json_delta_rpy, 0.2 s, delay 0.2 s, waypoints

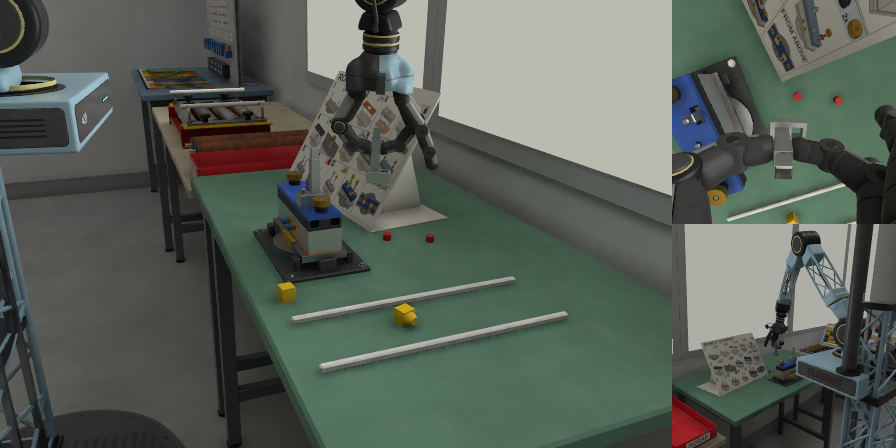R 654 -66 178, 3 12 -99, 97 -24 0, 10, tips 0 -19 157, 30 96 176, 0 14 160, -30 95 176. Base. Camera 371 -1009 423, 20 91 -36, 98 -21 1

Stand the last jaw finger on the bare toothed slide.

{"arm": {"position": {"x": -92.3, "y": 18.7, "z": 26.1}, "rotation": {"roll": 1.3, "pitch": 0.8, "yaw": 15.7}, "grip": 0.00, "thumb": {"thumb_x": 0.0, "thumb_y": 6.3, "thumb_z": -3.3}, "index": {"index_x": 0.0, "index_y": -0.4, "index_z": 0.2}, "middle": {"middle_x": 0.0, "middle_y": -13.0, "middle_z": -7.0}, "ring": {"ring_x": 0.0, "ring_y": 0.6, "ring_z": -0.3}}, "base": {"forward": 0.0, "left": 0.0, "turn_left": -0.1}}
